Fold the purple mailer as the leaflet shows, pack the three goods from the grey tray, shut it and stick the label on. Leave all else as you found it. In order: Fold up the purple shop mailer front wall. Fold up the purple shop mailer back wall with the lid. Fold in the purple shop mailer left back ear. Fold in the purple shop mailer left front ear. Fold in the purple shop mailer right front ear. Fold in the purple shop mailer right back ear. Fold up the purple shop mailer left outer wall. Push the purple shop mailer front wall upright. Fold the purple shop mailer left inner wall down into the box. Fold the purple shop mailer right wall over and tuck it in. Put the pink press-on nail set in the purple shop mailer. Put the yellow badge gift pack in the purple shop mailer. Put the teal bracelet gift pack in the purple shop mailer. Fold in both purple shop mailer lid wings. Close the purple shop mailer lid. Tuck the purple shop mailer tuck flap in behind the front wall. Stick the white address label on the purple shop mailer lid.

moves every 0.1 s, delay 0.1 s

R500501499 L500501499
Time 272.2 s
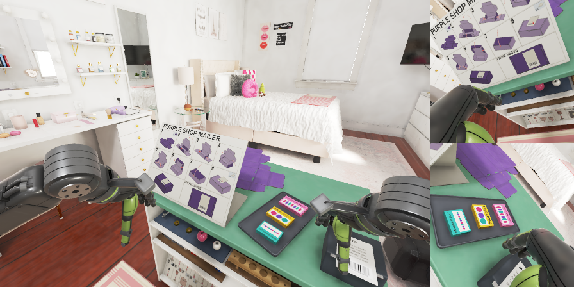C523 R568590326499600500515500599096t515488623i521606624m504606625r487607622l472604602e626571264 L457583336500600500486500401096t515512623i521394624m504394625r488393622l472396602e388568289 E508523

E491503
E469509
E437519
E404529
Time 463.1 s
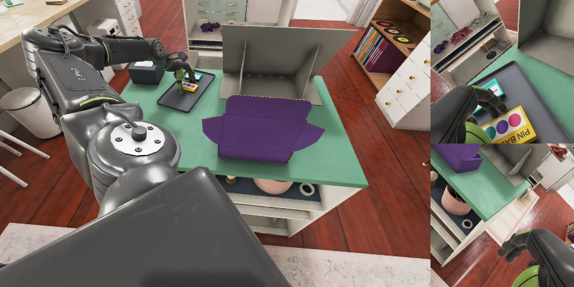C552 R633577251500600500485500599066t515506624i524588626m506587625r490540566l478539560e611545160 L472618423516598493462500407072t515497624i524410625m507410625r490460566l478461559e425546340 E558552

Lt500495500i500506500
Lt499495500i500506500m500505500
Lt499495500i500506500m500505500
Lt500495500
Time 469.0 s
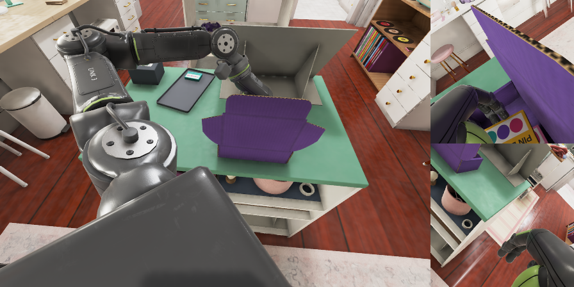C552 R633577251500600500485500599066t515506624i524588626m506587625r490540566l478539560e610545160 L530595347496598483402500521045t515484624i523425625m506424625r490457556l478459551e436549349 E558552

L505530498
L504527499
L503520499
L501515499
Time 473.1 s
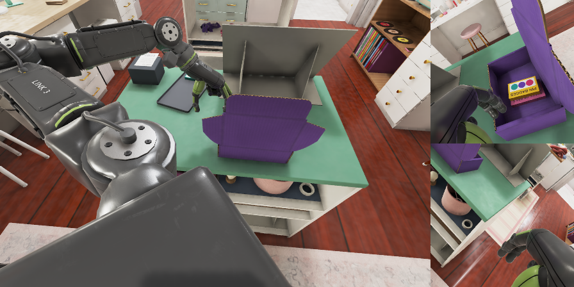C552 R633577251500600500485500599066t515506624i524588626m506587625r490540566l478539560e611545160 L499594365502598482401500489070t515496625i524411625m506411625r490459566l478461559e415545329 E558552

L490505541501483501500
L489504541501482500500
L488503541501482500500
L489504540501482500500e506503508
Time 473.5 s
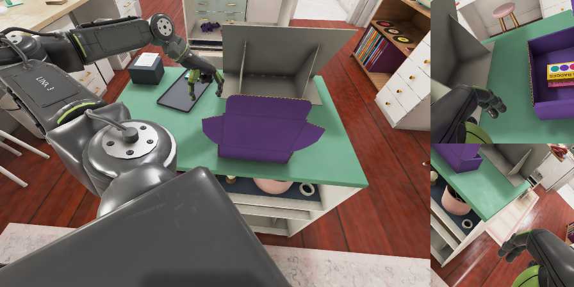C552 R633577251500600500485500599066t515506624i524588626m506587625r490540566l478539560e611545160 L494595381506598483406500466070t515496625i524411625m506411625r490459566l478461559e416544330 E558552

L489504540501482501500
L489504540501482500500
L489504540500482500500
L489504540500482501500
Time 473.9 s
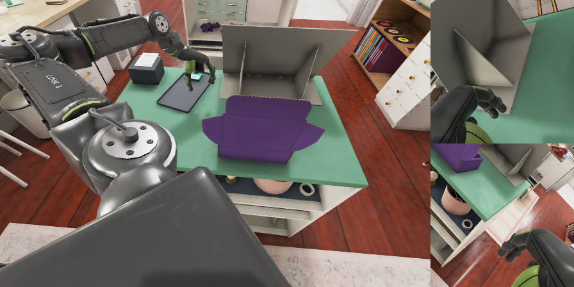C552 R633577251500600500485500599066t515506624i524588626m506587625r490540566l478539560e611545160 L489597401511598486421500439070t515496625i524411625m506411625r490459566l478461559e420545335 E558552

L489504540501483501500
L489504540501483500500
L489503540501482500500
L489503540501482501500
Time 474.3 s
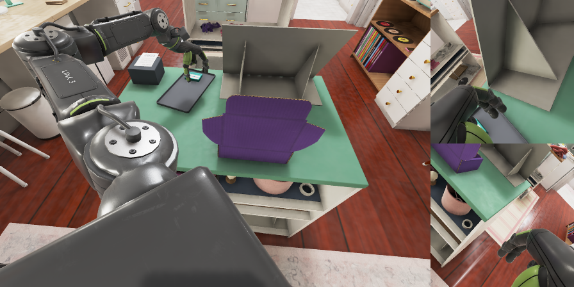C552 R633577251500600500485500599066t515506624i524588626m506587625r490540566l478539560e611545160 L484598417514598488436500423070t515496625i524411625m506411625r490459566l478461559e424546339 E558552

L490503540501482501500
L490504540501482500500
L489504540501482500500
L490503537501483501500
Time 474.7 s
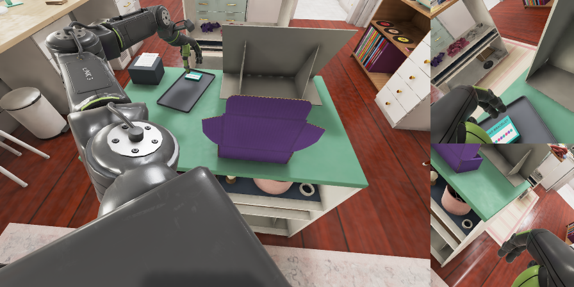C552 R633577251500600500485500599066t515506624i524588626m506587625r490540566l478539560e611545160 L479599435516598492460500409070t515496625i524411625m506411625r490459566l478461559e433548346 E558552

L494502523501489501500
hold
hold
hold
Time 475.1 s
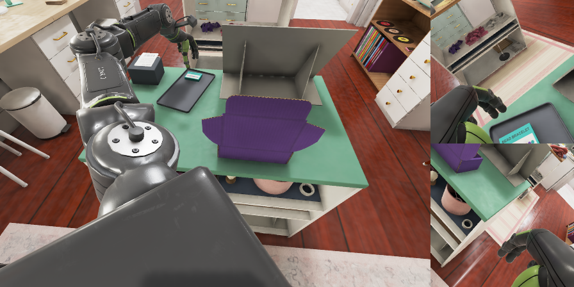C552 R633577251500600500485500599066t515506624i524588626m506587625r490540566l478539560e610545159 L477600444517598495472500404070t515496625i524411625m506411625r490459566l478461559e440551351 E558552

hold
hold
L500517500500501500500
L500533500
L500534500
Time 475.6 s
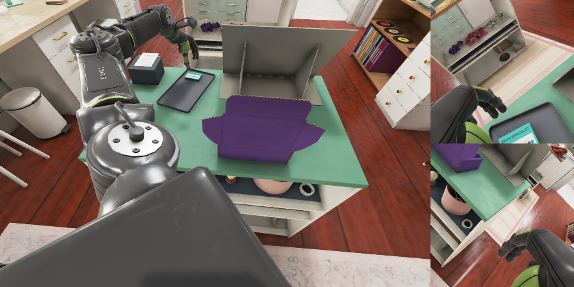C552 R633577251500600500485500599066t515506624i524588626m506587625r490540566l478539560e611545160 L477603444516599495471500404070t515496625i524411625m506411625r490459566l478461559e441551351 E558552

L499527500
L500522499
L500518499
L499511499
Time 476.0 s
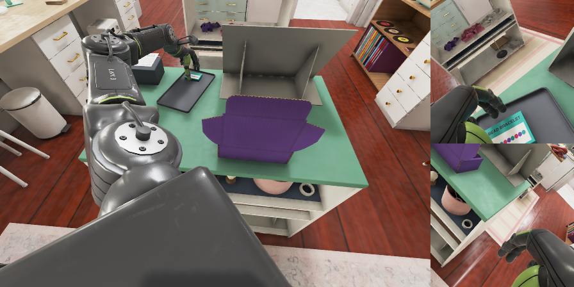C552 R633577251500600500485500599066t515506624i524588626m506587625r490540566l478539560e611545160 L477615444516599495471500404070t515496625i524411625m506411625r490459566l478461559e443554352 E558552

hold
hold
L500502499
Lt500496500i500506500m500505500
hold
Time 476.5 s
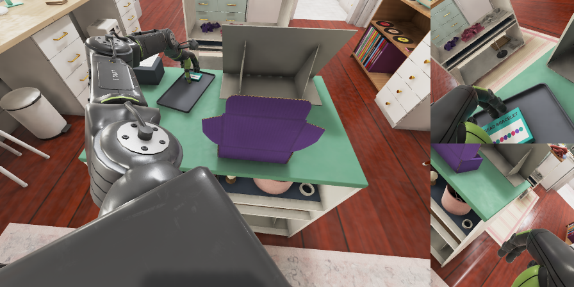C552 R633577251500600500485500599066t515506624i524588626m506587625r490540566l478539560e611545160 L477618444517598496471501404070t515496625i524411625m506411625r490459566l478461559e444554353 E558552

Lt500496500i500506500
Lt500496500i500505501m500505501
Lt500496500i500505501
Lt500496500i500505500m500505500
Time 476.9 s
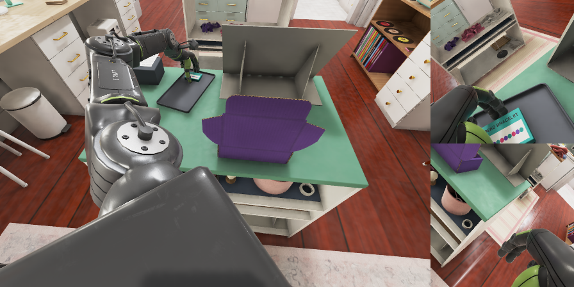C552 R633577251500600500485500599066t515506624i524588626m506587625r490540566l478539560e611545160 L477618444517599496471501404061t515492625i524418625m507414625r490459566l478461559e444554353 E558552

Lt500496500i500506500m500505500
Lt500496500i500506500m500505500
Lt500496500i500506500m500505501
Lt500501499i500501499m499505500
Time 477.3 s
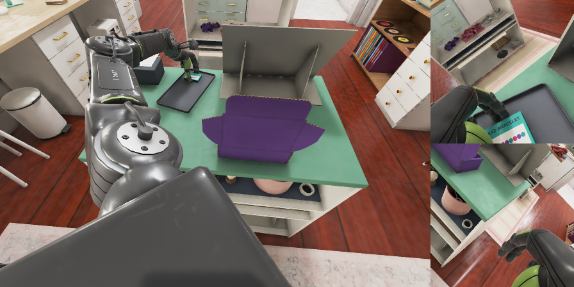C552 R633577251500600500485500599066t515506624i524588626m506587625r490540566l478539560e611545160 L477618444517599496471501404051t515487625i524424626m507418625r490459566l478461559e444554353 E558552

Lt500501500m499505500
Lm499505500
Lm500505500
Li500499500
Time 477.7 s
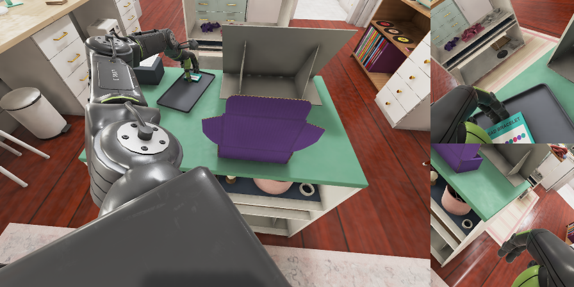C552 R633577251500600500485500599066t515506624i524588626m506587625r490540566l478539560e611545160 L477618444517599496471501404050t515489624i524425625m506422625r490459566l478461559e444554353 E558552

Lm500505500
hold
Lt500496500i500501500m500501500
Lt501489499i499504500m500503499r500500499l501500499
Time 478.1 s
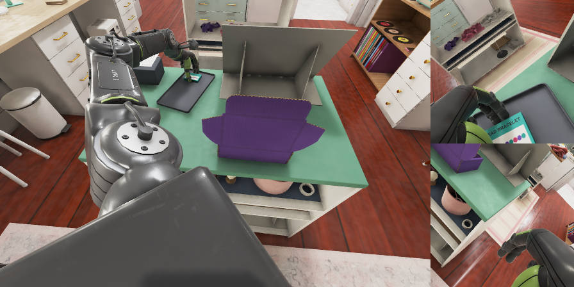C552 R633577251500600500485500599066t515506624i524588626m506587625r490540566l478539560e611545160 L477618444517599496471501404049t515489625i524424625m506426625r490459566l478461559e444554353 E558552

Lt501482498i499507500m500506499r500500497l501499497
Lt501482497i499508499m500508498
Lt501482497i499510498m499510498r500500497l501500497
Lm499511498r500500497l500500498
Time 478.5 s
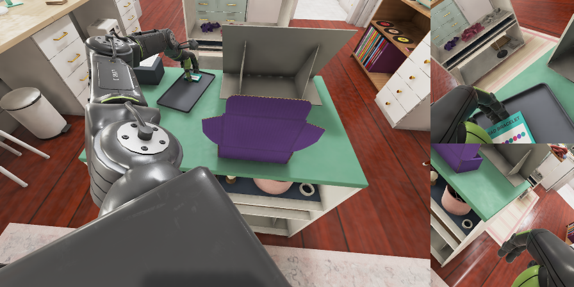C552 R633577251500600500485500599066t515506624i524588626m506587625r490540566l478539560e611545160 L477618444517599496471501404045t515485624i523425626m507425625r490459563l479460557e444554353 E558552

Ll500500498
Lt500482497m500510498r500500497l500499498
hold
Lr500499497l500499498
